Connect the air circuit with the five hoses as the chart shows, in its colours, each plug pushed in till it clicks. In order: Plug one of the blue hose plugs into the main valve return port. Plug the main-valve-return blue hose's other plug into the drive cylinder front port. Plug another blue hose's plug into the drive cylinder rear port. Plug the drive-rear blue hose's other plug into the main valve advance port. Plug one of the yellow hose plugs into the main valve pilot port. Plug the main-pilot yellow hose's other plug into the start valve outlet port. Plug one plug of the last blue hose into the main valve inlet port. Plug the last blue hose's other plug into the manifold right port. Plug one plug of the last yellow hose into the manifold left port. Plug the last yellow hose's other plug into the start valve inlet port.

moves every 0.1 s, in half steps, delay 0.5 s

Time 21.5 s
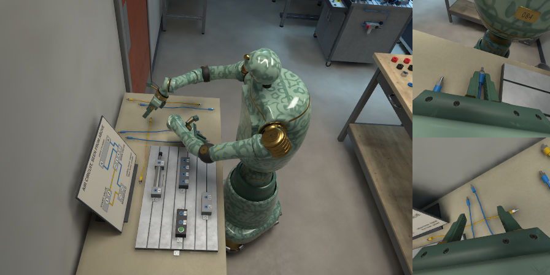C548 R436799557442580486511525596070e515773618 L519822538571570507510500400012e520776475

R474528455515486508476 L479498512496504560500e500500502
R479524464513488507500 L483498510497504552500e500498504
R484516474509492507500 L487496507498502536500e500498504
R492510483506494505500 L494498503498502522500
R495506491 L498498502
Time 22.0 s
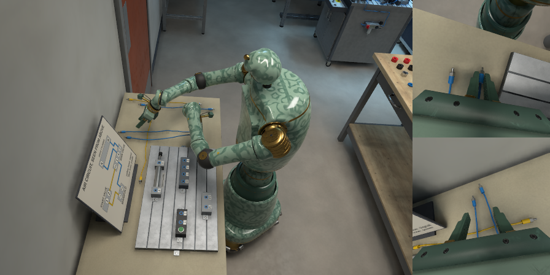C548 R427807543441581495502508600030e508773600 L514821541519598503506502400012e520777470

R498500498
L500500500500500500500
hold
hold
hold
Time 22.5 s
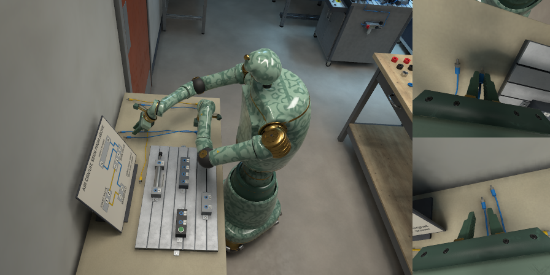C548 R423812537438578497495500600028e506773593 L511820543489599501503502400012e520776471

L502498500
R496506502499500506500
R486520503498498516500
R473534505497498526500
R463546508496498536500
R465548507498496536500
R478544502500496524500
